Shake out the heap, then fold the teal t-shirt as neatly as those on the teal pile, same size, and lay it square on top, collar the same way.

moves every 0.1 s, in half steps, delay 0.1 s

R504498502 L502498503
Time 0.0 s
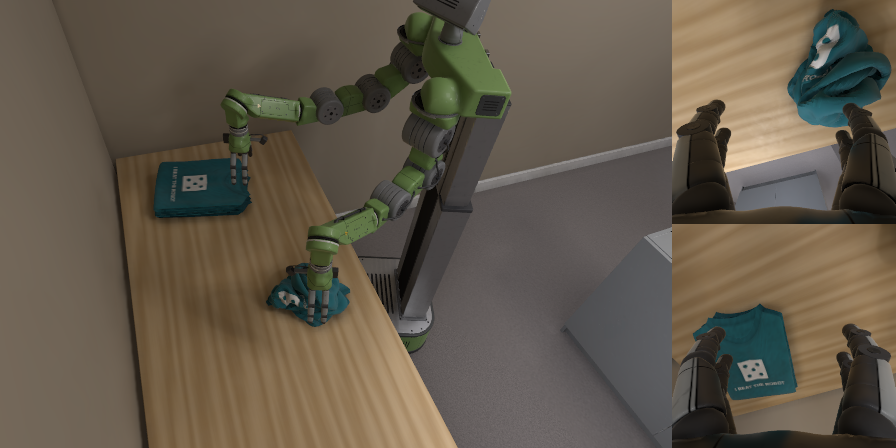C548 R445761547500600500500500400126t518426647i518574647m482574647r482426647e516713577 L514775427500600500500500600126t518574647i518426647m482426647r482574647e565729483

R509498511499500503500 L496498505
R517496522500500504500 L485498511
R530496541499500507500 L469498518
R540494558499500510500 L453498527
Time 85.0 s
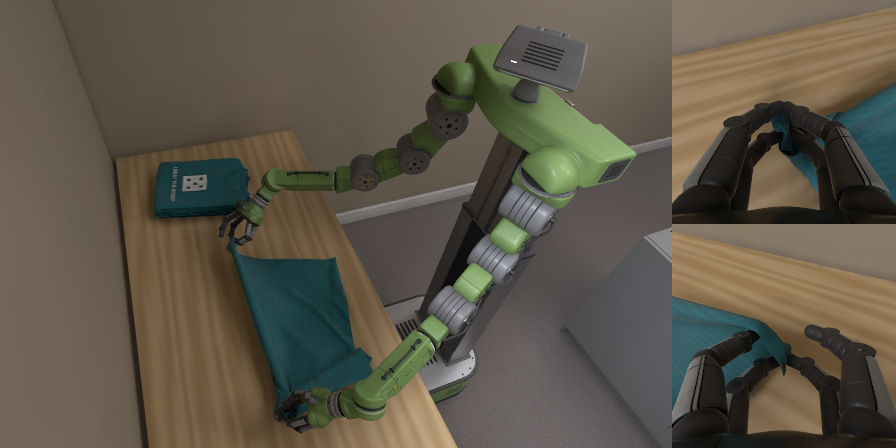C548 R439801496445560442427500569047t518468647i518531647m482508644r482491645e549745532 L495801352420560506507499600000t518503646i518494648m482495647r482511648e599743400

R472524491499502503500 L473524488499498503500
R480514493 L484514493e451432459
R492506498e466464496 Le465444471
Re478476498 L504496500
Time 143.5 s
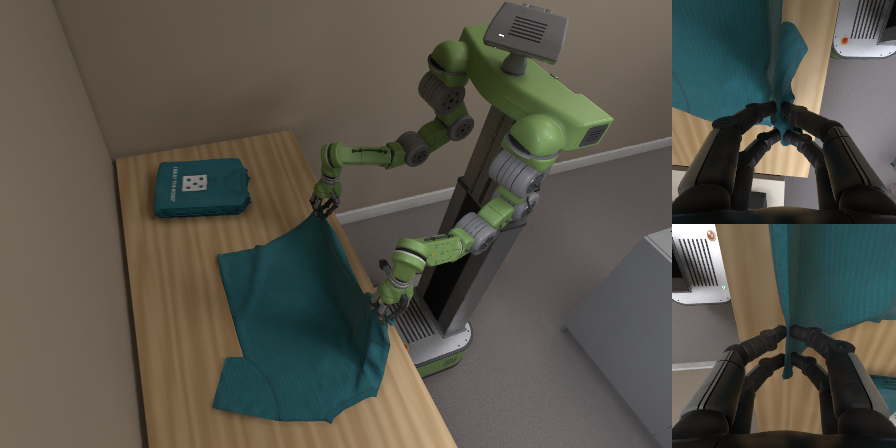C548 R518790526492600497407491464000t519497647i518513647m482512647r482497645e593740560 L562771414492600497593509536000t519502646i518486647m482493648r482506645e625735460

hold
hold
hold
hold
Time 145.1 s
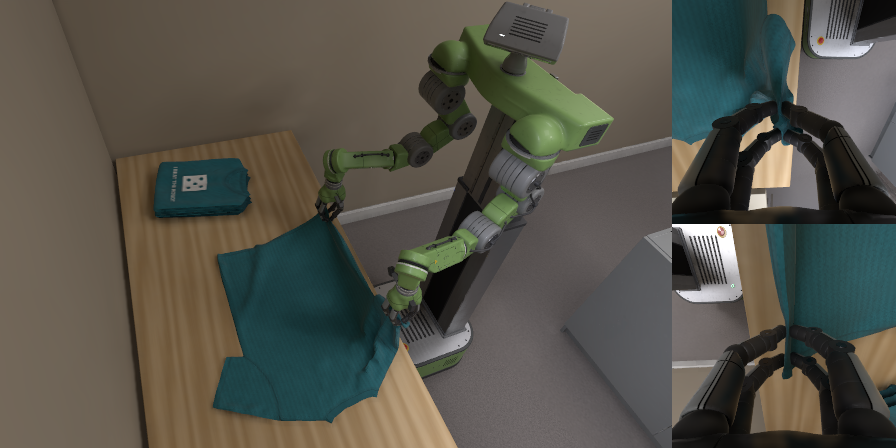C548 R524799531497600499407497464000t519497647i518513647m482512647r482497645e596742562 L575784419506600502593494536000t519502647i518486647m482494648r482506645e630738464

R516524512502500496500 L532538512505500488500
R515522510502500496500 L530540513505500488500
R515522510502500495500 L530540513503500489500
R516524512502500495500 L530540513504500491500
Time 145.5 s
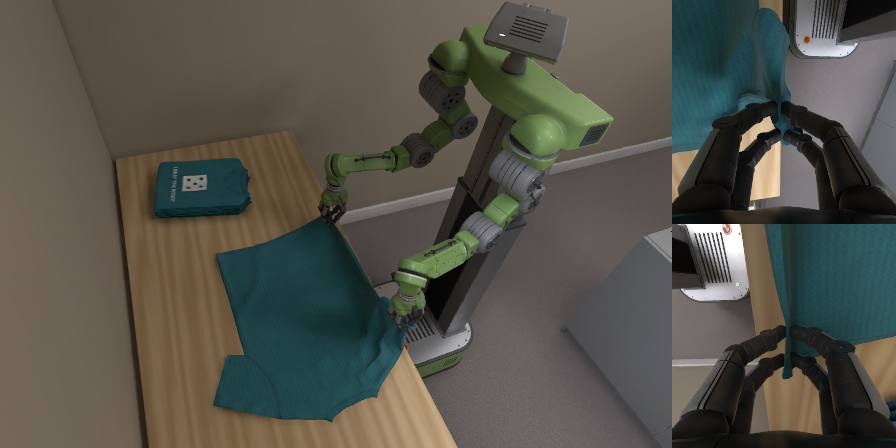C548 R527804533500600501407500464000t519497647i518513647m482512647r482497645e598743562 L582792422514599506592484536000t519502646i518486647m482494648r482506645e632740466

R516524512 L530540513504500491500
R516522512502500496500 L529540511504500491500
R515522510 L527542512503500489500
R515522510502500495500 L527542512503500489500
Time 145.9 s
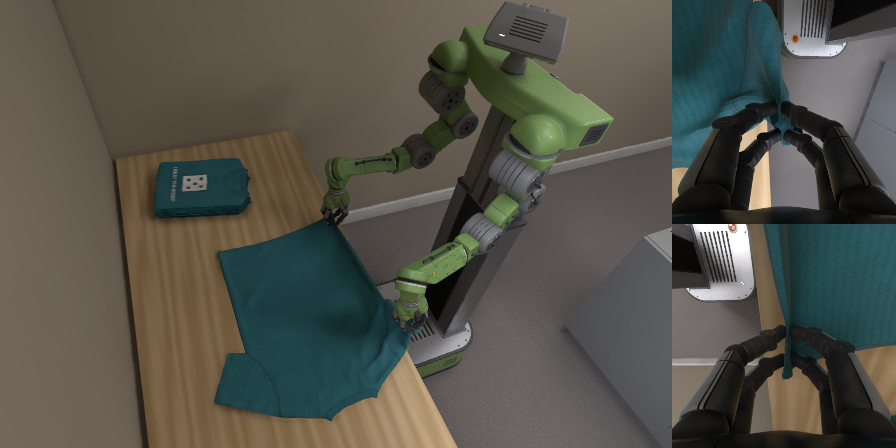C548 R530809535503600502407504464000t519497647i518513647m482512647r482497645e600745563 L588801424521597509591477535000t519502647i518486647m482494648r482506645e634743467

R515522510 L526542510503500489500
R512520509502500496500 L524542510504500491500
R511520507502500496500 L521538509502500492500
R510514506 L518528508502500495500
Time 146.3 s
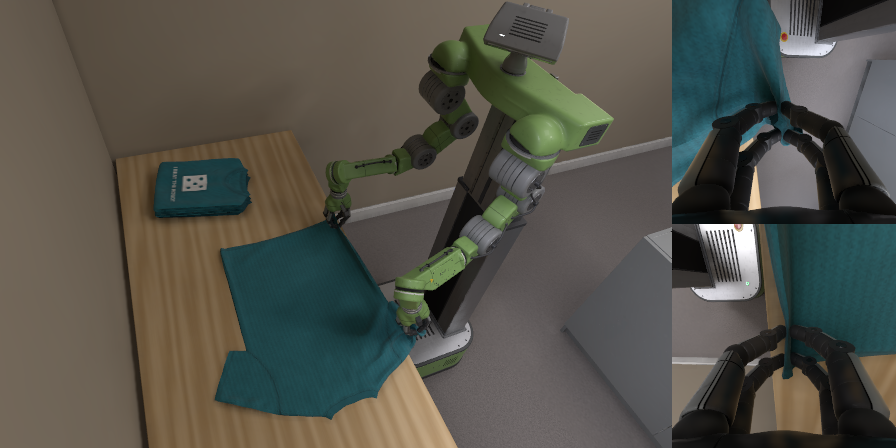C548 R533814537506600503407507464000t519497647i518513647m482512647r482497645e600746563 L593810426529595511589469534000t519502647i518486647m482494648r482506645e635746468

R507510505i500461476 L513520507502500496500
L507510505
hold
hold
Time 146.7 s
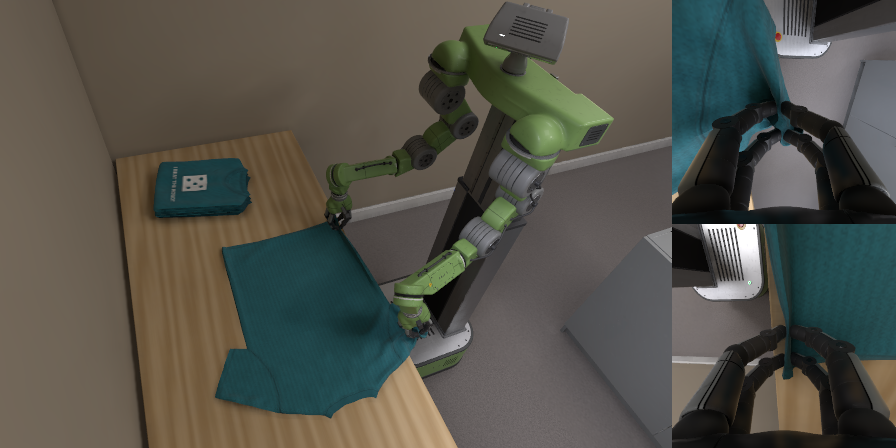C548 R534816538508600503407508464000t519497647i518513647m482512647r482497645e601746564 L596815427532594513588466534000t519502647i518486647m482494648r482506645e635747468

hold
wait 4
R501494502e497488499 L502490499498500501500
R501490502e497488499 L500480500499500503500
R500484500498502501500 L497466499498500505500
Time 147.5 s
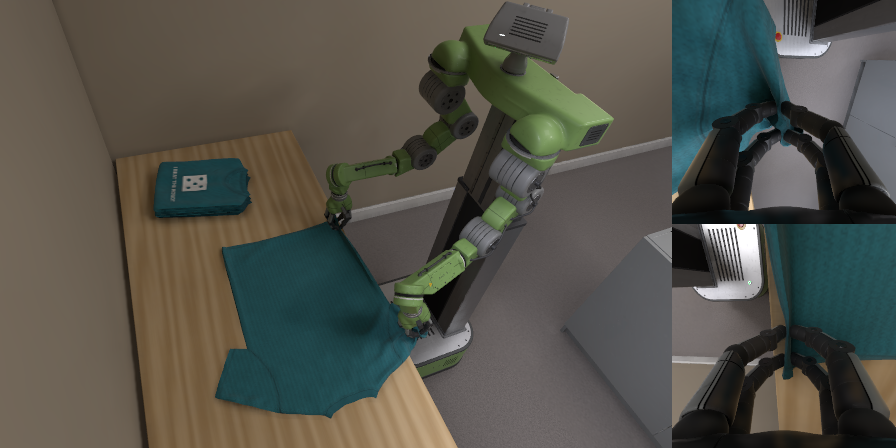C548 R534816538508600503407508464000t519497647i518513647m482512647r482497645e601746563 L596814427531594512588466534000t519502647i518486647m482494648r482506645e635747468

R497482499 L495460498497500506500
R495476498499500503500 L488452495495500507500
R493476499499500503500 L485452494497500506500
R492478498498500504500 L483452494498500508500
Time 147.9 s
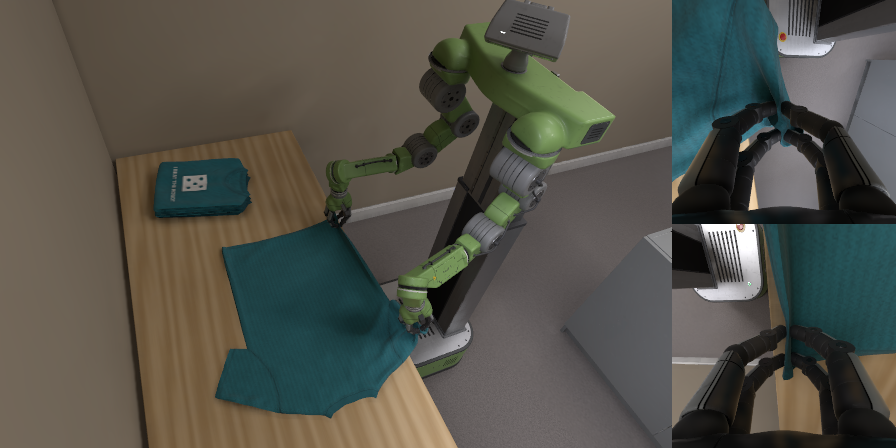C548 R533812537507600503407507464000t519497647i518513647m482512647r482497645e601744563 L594806426527596510589471535000t519502647i518486647m482494648r482506645e636743469

R491478496 L482456492498500508500
R488478495499500503500 L475458489496500509500
R485480494499500503500 L470460487498500508500
R483482494499500503500 L464462486498500508500
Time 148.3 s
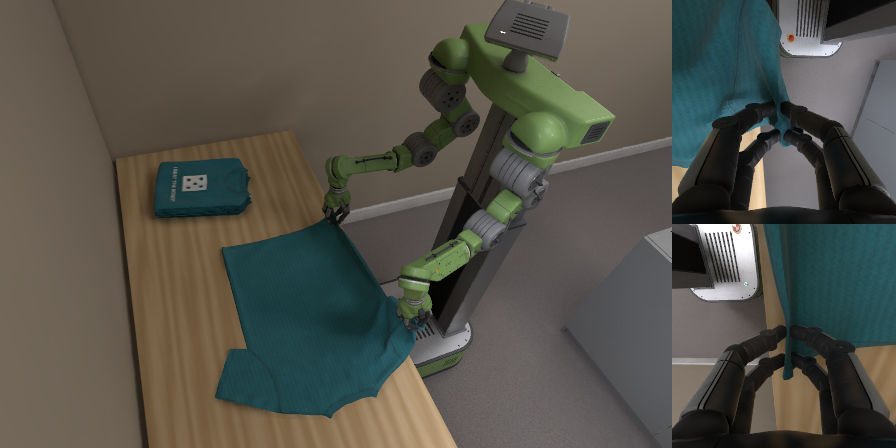C548 R531808536504600501407505464000t519497647i518513647m482512647r482497645e600743563 L589797424521597508591477535000t519502647i518486647m482494648r482506645e635740468

R480484493498500504500 L461466483498500508500
R480486493498500504500 L459472484495500507500
R480488493 L459476484496500509500
R480490493500500504500 L459480484498500508500
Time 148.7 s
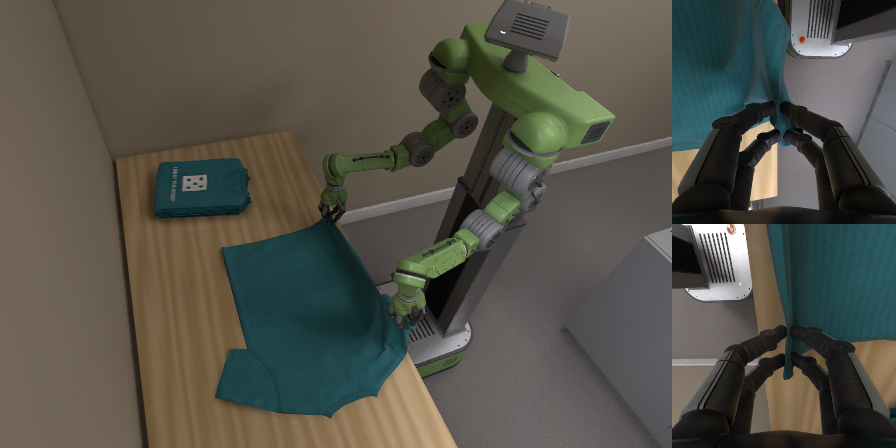C548 R527805535502600500407502464000t519497647i518513647m482512647r482497645e597742562 L581791421516599506592483536000t519502646i518486647m482494648r482506645e631737465

R480490493500500504500 L456482483498500508500
R479492491498500504500 L453484483496500509500
R479492491498500504500e489498497 L454486480496500509500e470506480
R477496492 L454490480496500509500
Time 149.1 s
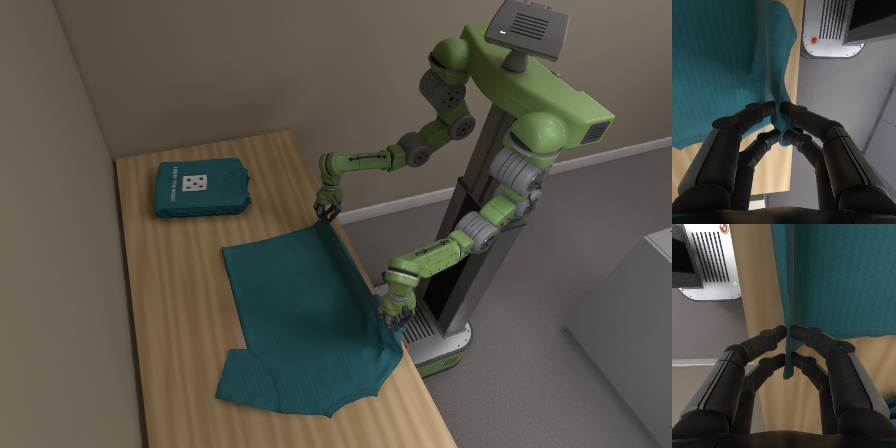C548 R522803533500600500407500464000t519497647i518513647m482512647r482497645e594742561 L571787417511599504593489536000t519502646i518486647m482494648r482506645e625735461

R477496492499500503500 L455494482496500509500
R477498492498500504500 L453498483496500509500
R479502491498500505500 L453504483498500508500
R479504491 L452508481496500509500
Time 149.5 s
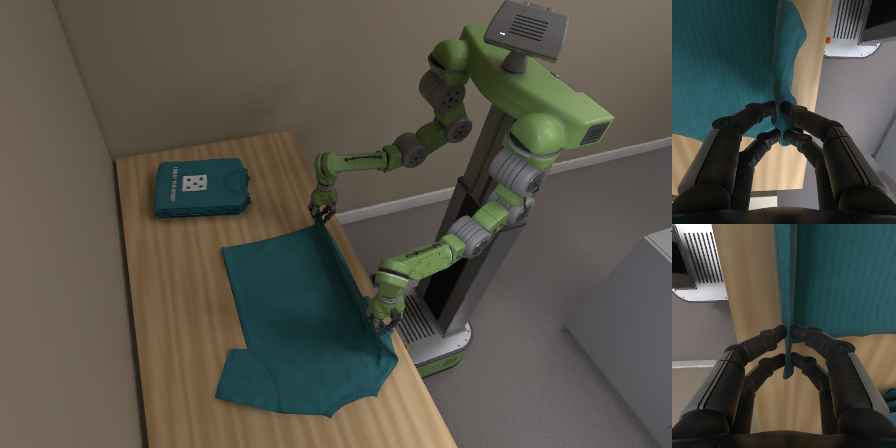C548 R517803531498600499407497464000t519497647i518513647m482512647r482497645e590741560 L561786413505600502593494536000t519502647i518486647m482494648r482506645e619736457

R479504491499500503500 L455510482496500509500
R477502492498500504500 L455510482496500509500
R480504493 L458512482496500509500
R480506493498500505500 L461518483496500509500
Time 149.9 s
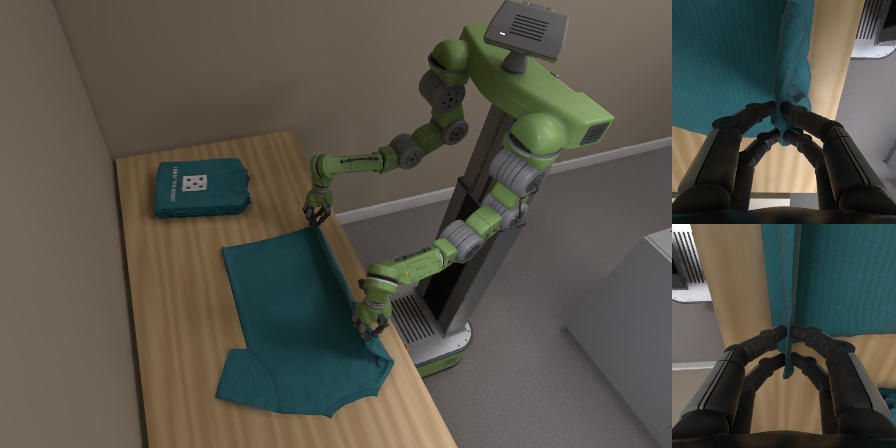C548 R512804529496600498407495464000t519497647i518513647m482512647r482497645e587742558 L551788409500600500593500536000t519502647i518486647m482494648r482506645e613737453

R480508493 L461522483496500509500
R483512494498500505500 L462528485494500510500
R483514494 L463532487494500510500
R486516496499500503500 L468536488494500510500
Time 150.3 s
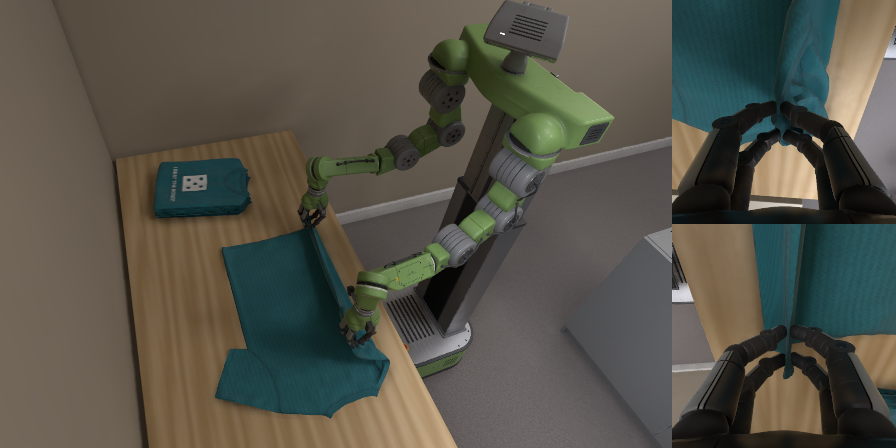C548 R507806527493600497407492464000t519497647i518513647m482512647r482497645e584743557 L542793405494600498593506536000t519502647i518486647m482494648r482506645e609739451

R488514495498500504500 L474538490495500512500
R492518498498500505500 L480542493495502512500
R493518499498500505500 L484544493495500512500
R495518498 L488544495496500509500
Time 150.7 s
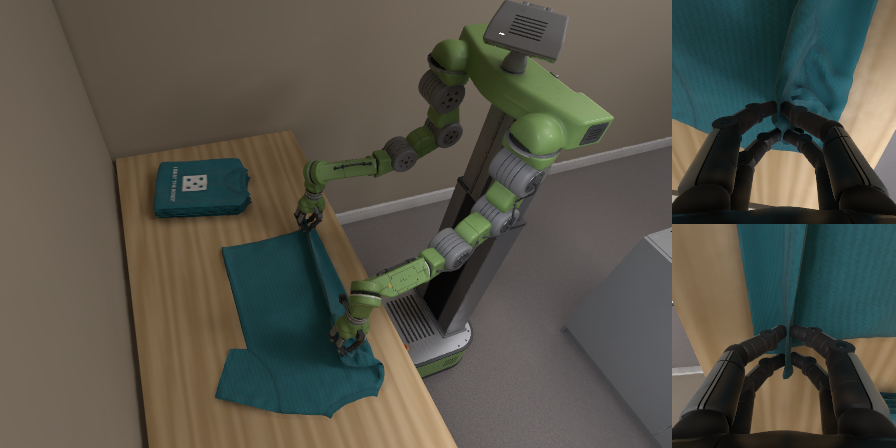C548 R504809526491599496407490464000t519497647i518513647m482512647r482497645e583744556 L535801403488599495592513536000t519502647i518486647m482494648r482506645e607742450

R495516498498500504500 L491542496496500509500
R497516499 L495536498
R500512500499500503500 L500526500497500506500
L503512501
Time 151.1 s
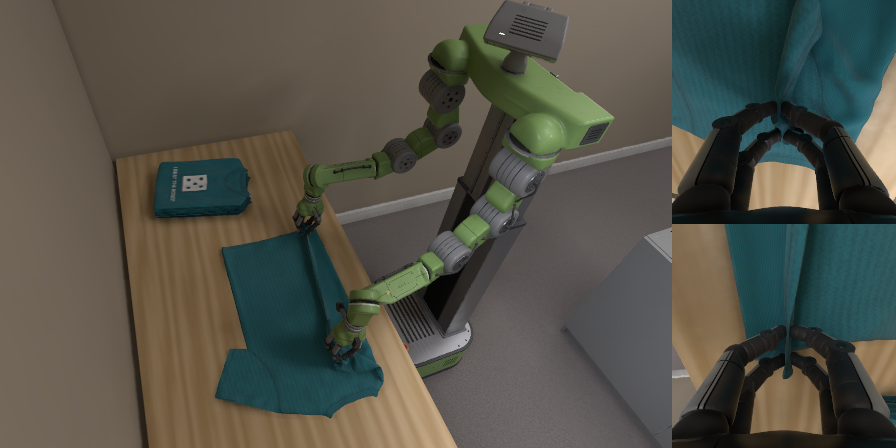C548 R503813526488599495407487464000t519497647i518513647m482512648r482497645e582746556 L533810402483598493592519535000t519502647i518486647m482494648r482506645e607745450

hold
hold
L501498502
hold
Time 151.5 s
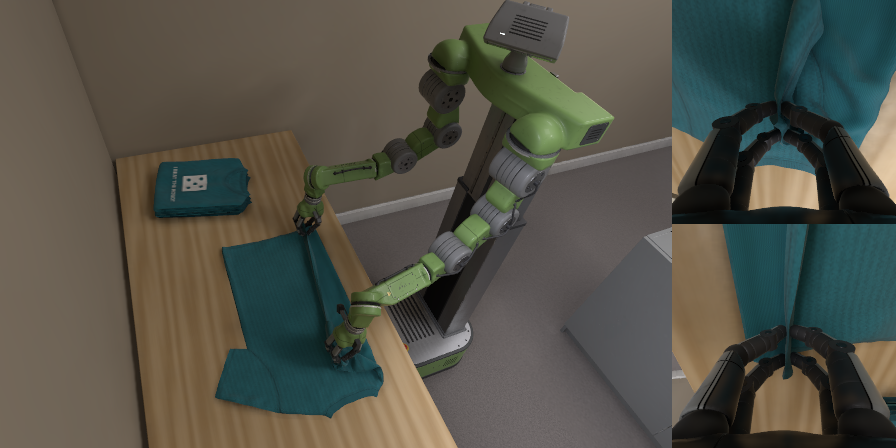C548 R503814525488599495408487464000t519497647i518513647m482512648r482497645e583746556 L533812402481598492591521535000t519502647i518486647m482494648r482506645e608746450

hold
hold
hold
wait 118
R504494502 L505490502
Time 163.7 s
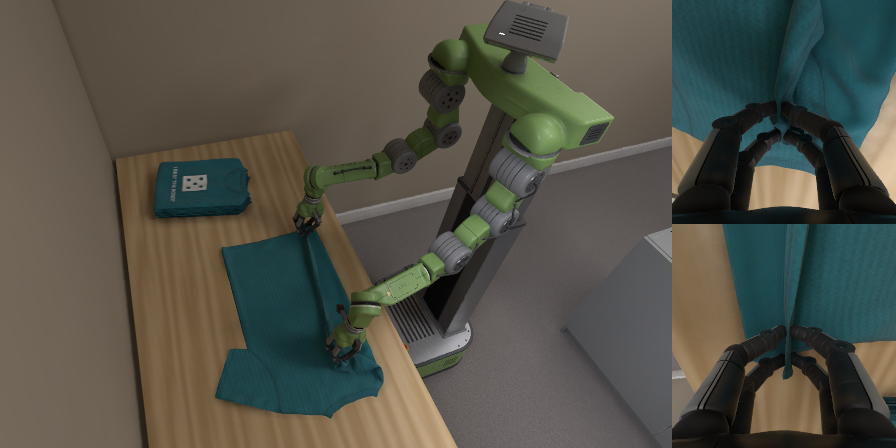C548 R503814525488599495408487464000t519497647i518513647m482512647r482497645e583746556 L533812402481598492591521535000t519502646i518486647m482494648r482506645e608746450

R509490504 L509482504
R515486506 L515472506500500500500
R517484506 L521470509501500497500
R517484506 L526468509
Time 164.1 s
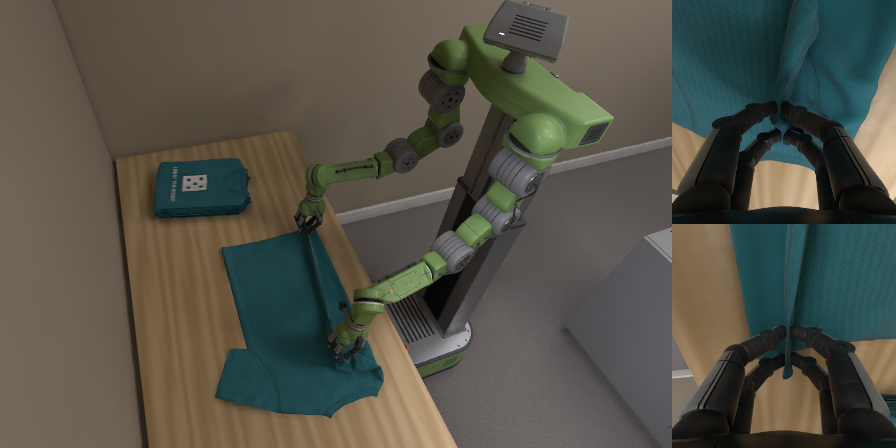C548 R505812526488599495408487464000t519497647i518513647m482512647r482497645e584746557 L535808402481598492591521535000t519502646i518486647m482494648r482506645e610746451

R517486506 L529474511502500496500
R520492507 L532482512502500496500
R520496507499500503500 L534490511502500496500
R522500506 L537498513502500495500
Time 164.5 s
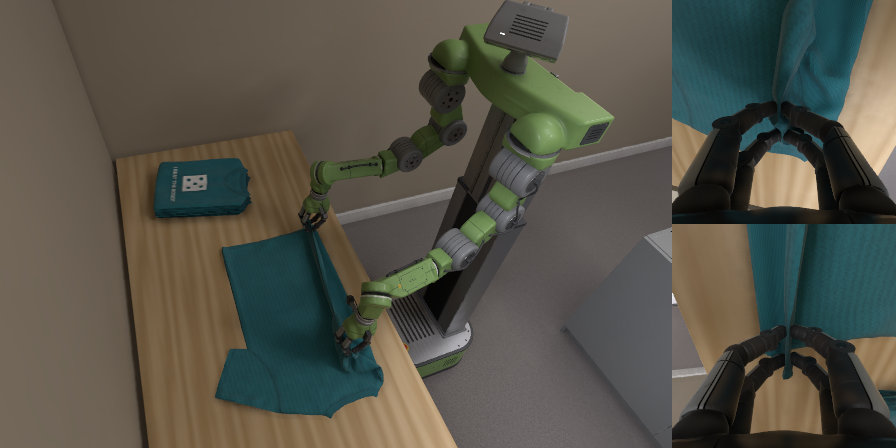C548 R508810527487599495408487464000t519497647i518513647m482512647r482497645e588745558 L541804405483598494592518535000t519502647i518486647m482494648r482506645e613746453

R523504508500500500500 L538502515502500495500
R515510506 L530510513
R506512503 L515514506500500500500
R497514499499500503500 L503522501499500503500
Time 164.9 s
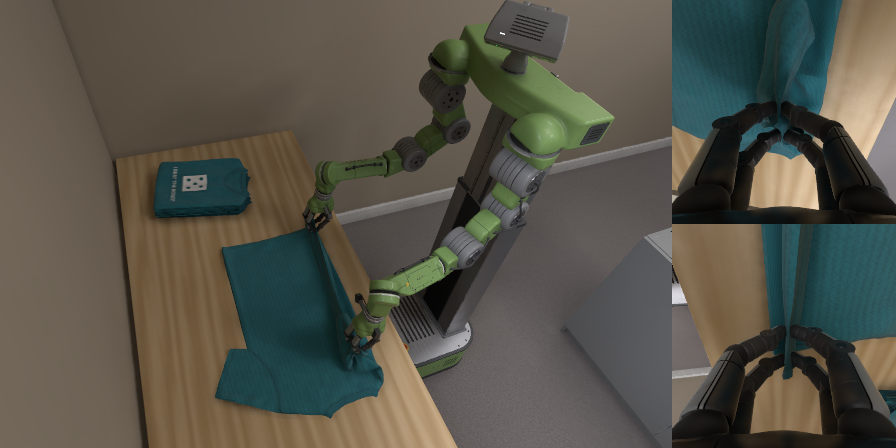C548 R512811528487599495408486464000t519497647i518513647m482512647r482497645e592746560 L547805407486599494592516535000t519502647i518486647m482494648r482506645e618747456

R492514498 L494528497498500505500
R486516496498500504500 L485532494497500506500
R484516495 L481534495497500506500
R486514496499500503500 L479528496
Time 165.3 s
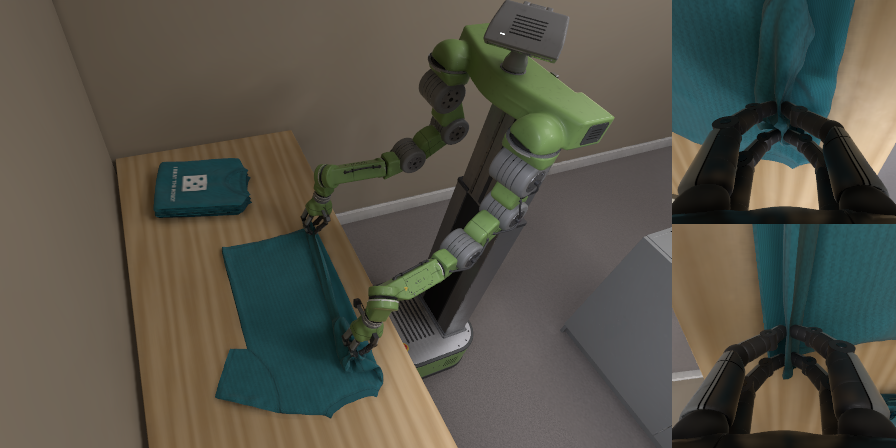C548 R509815527485599494408484464000t519497647i518513647m482512647r482497645e591747559 L545811406482598493592519535000t518502647i518486647m482494648r482506645e618749456

R489508497499500503500 L483520494
R495504498 L489510497499500503500
hold
R501500502
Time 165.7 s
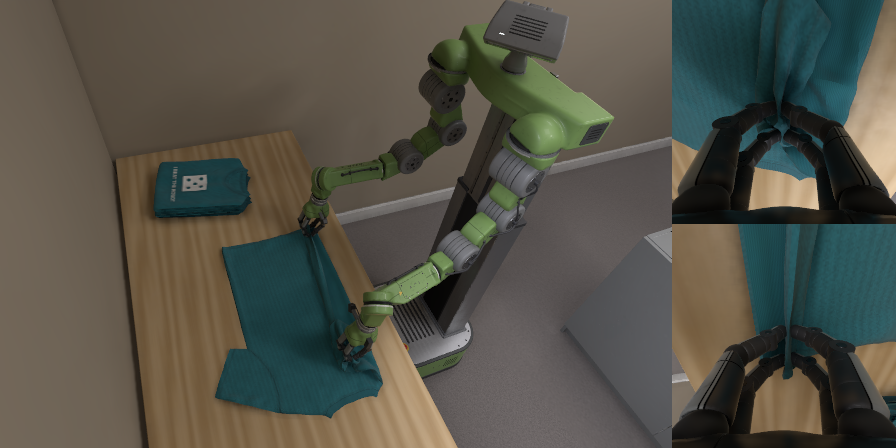C548 R507816526484599494408483464000t519497647i518513647m482512647r482497645e589748559 L542815405481598493591520535000t518502647i518486647m482494648r482506645e616750455

hold
hold
hold
hold
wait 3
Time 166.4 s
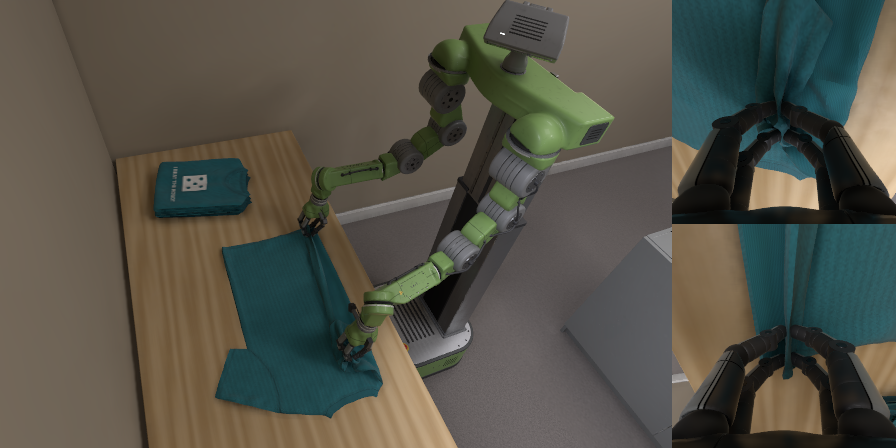C548 R507816526484598494408483465000t519497647i518513647m482512647r482497645e589748559 L542815405481598493591521535000t518502647i518486647m482494648r482506645e616750455

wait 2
R501494502 L503490501
R501488502 L504478502499500498500
R503482501501500497500 L506464503501498497500
R504478502502500496500 L510456506502498495500e496492498
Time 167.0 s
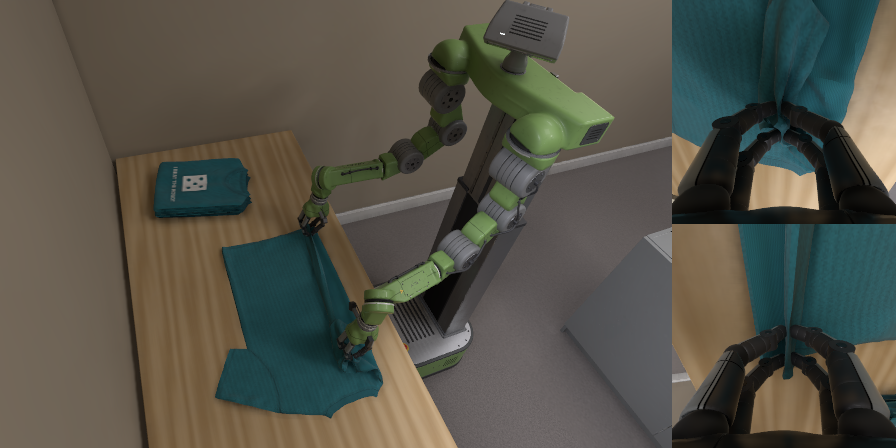C548 R507815527484599494408483465000t519497647i518513647m482512647r482497645e589747559 L542812405481598492591520535000t518502647i518486647m482494648r482506645e616749455

R504474502502500496500 L516450507503500494500e496490498
R506474503502500496500e495496498 L517448509503500494500e496486498
R508472502502500495500 L518448508503500494500
R509474504502500495500 L521452509502500492500
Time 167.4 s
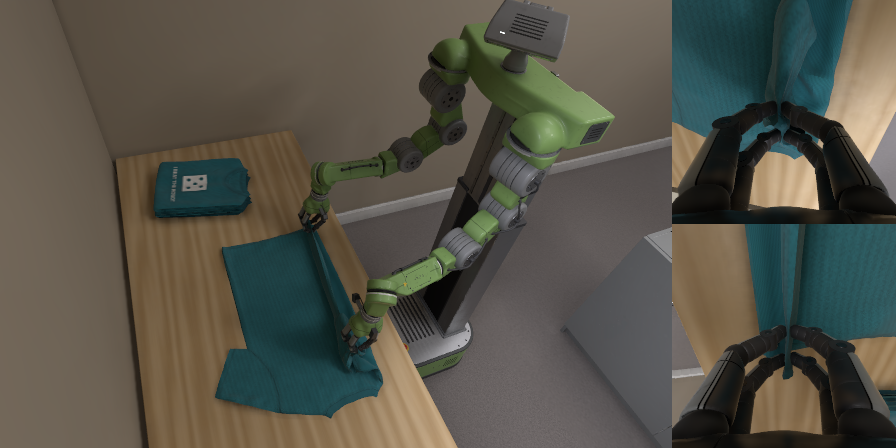C548 R508810527487599495408486464000t519497647i518513647m482512647r482497645e588746558 L545802406485599494592516536000t518502647i518486647m482494648r482506645e617747455

R510474506502500495500 L524454510502500492500
R510476506 L525454511505500493500
R513476507502500495500 L530456513505500493500
R518476508503500494500 L534454515504500491500
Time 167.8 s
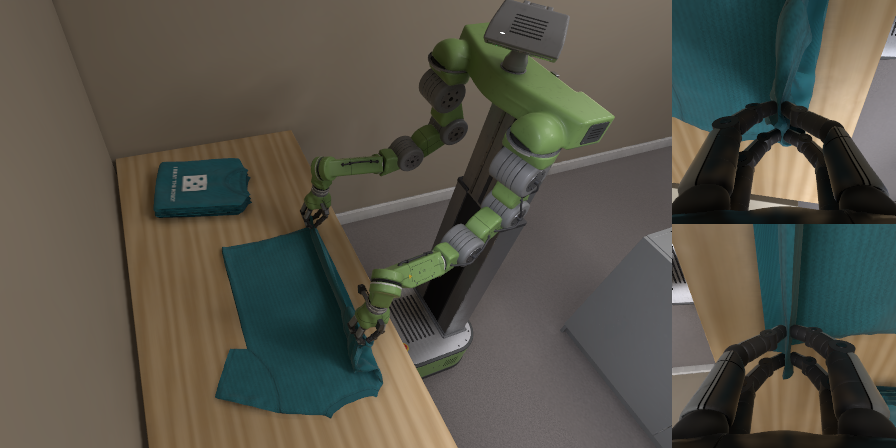C548 R510805528490599496407489464000t519497647i518513647m482512647r482497645e588744558 L550793408490599496593511536000t518502647i518486647m482494648r482506645e617744456

R521474509503500494500 L539456517504500491500
R525476511502500495500 L542460518504500491500
R526482513502500495500 L543468519504500491500
R525486511502500495500 L543476519504500491500
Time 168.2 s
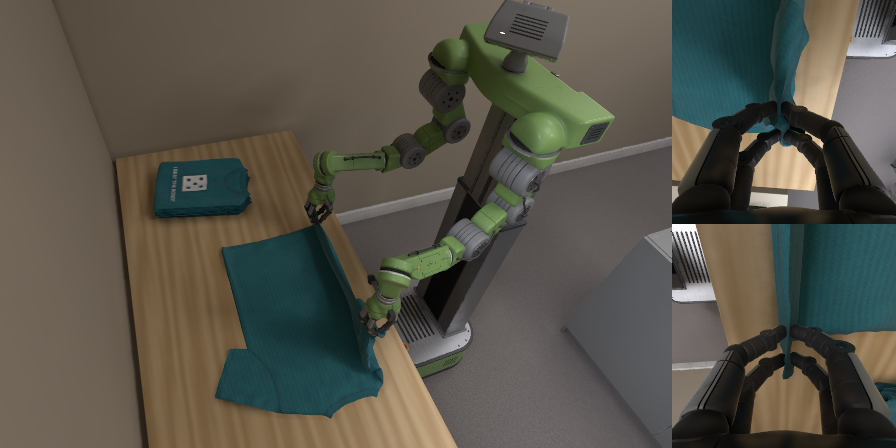C548 R514800529494600497407493464000t519497647i518513647m482512647r482497645e589742559 L558784411496600498593505536000t518502647i518486647m482494648r482506645e620739458

R522492511502500495500 L542488518504500491500
R522500511503500494500 L541498516504500491500
R522506511 L539508517506500490500
R524510510502500496500 L539514517506500490500
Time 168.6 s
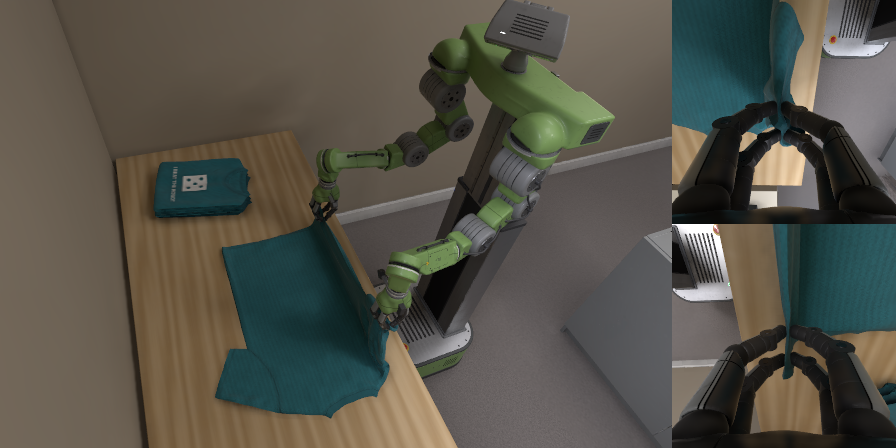C548 R519799531498600499407498464000t519497647i518513647m482512647r482497645e592741560 L566782415501600500593499536000t518502647i518487647m482494648r482506645e625737460

R524514510502500495500 L539520517503500489500
R524520510503500494500 L539526517503500489500
R525526511 L539534517504500491500
R524530510502500496500e511504503 L541540516504500491500e519522512
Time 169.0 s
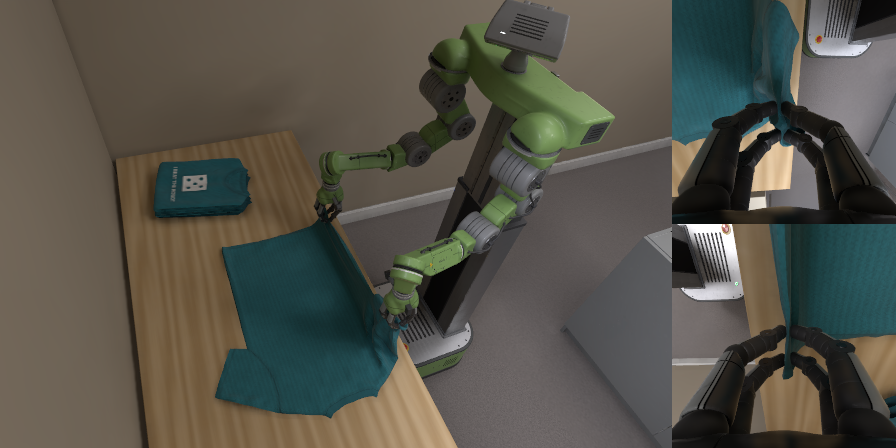C548 R524803533501600501407501464000t519497647i518513647m482512647r482497645e594741561 L574787418509600503593491536000t518502647i518487647m482494648r482506645e628737463

R524532510502500495500e512512505 L538544515504500491500e509516508
R521530509 L536546514504500491500
R517526509501500497500 L527540512503500494500
R512520505 L521530509
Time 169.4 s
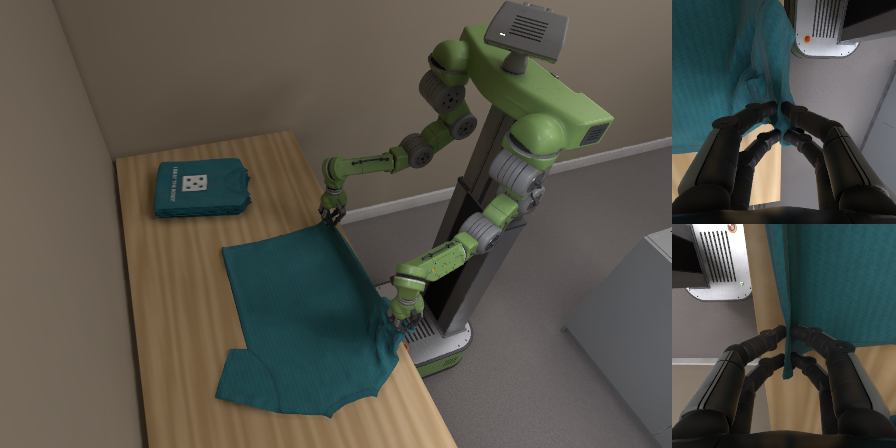C548 R528809535504600502407504464000t519497647i518513647m482512647r482497645e597743562 L582797421515599506592484536000t519502647i518487647m482494648r482506645e632741466

R506510503 L512516505501500497500
hold
hold
hold
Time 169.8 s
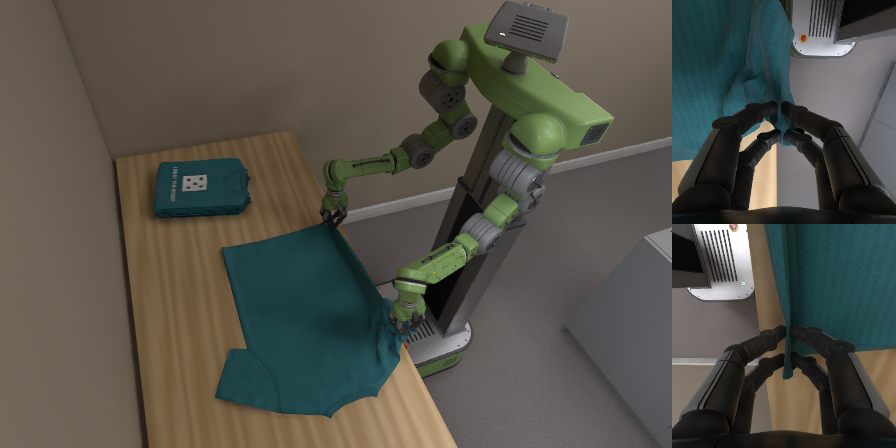C548 R529811535504600502407505464000t519497647i518513647m482512647r482497645e598744562 L584800422516598506592483536000t519502647i518487647m482494648r482506645e633742467

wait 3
R499496498 L495492498499500503500
R496492498 L489486497498500504500
R491486496499500503500 L482476492498500505500
R488484495 L476472490497500506500
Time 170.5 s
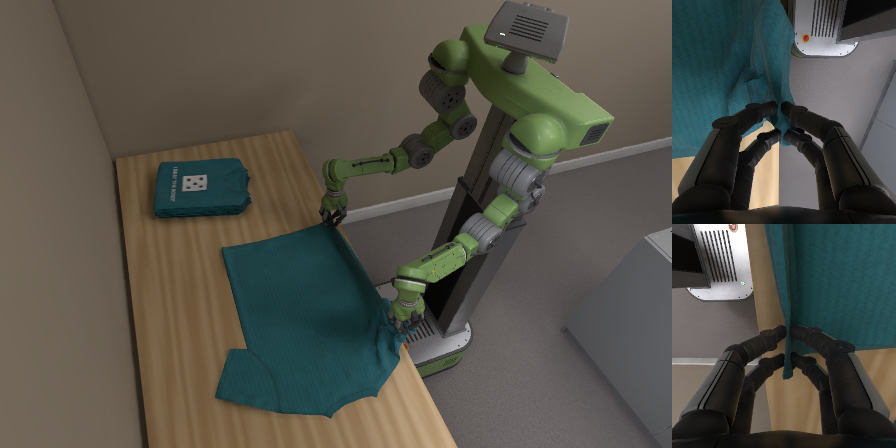C548 R528810535504600502407504464000t519497647i518513647m482512647r482497645e598744562 L582798421515599505592485536000t519502647i518487647m482494648r482506645e633742466

R484484493498500504500 L473470488498500508500
R484484493498500504500 L471472489496500509500
R483486494498500505500 L470474487496500509500
R485488494 L470478487496500509500
